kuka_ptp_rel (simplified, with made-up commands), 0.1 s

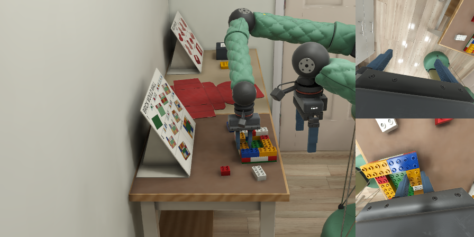R joints 104 11 -106 102 -80 74 -3, 661 172 47, 0 0 -100, 100 2 0, 30. L joints 120 86 -92 111 -78 115 -153, 561 612 312, 0 0 -100, 0 -100 0, 110. Torso joints 487. Camera 870 1673 894, 2 -90 -43, -100 1 -6

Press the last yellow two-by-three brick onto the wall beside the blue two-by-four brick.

R: GRIP(43.5)
